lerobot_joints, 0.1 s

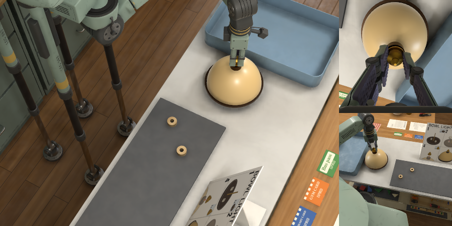R joints -70 106 72 106 70 102 -66, 662 110 988, 0 1 -100, -43 90 1, 24. Torso joints 620. Camera 1048 -917 2452, -28 44 -86, 87 49 -4
{"j1.pos": -70.0, "j2.pos": 106.0, "j3.pos": 72.3, "j4.pos": 106.0, "j5.pos": 69.6, "j6.pos": 102.1, "j7.pos": -66.3, "grip.pos": 20, "t1.pos": 620.1}

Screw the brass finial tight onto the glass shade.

{"j1.pos": -70.0, "j2.pos": 105.3, "j3.pos": 71.8, "j4.pos": 106.5, "j5.pos": 70.2, "j6.pos": 102.5, "j7.pos": -37.3, "grip.pos": 12, "t1.pos": 620.9}
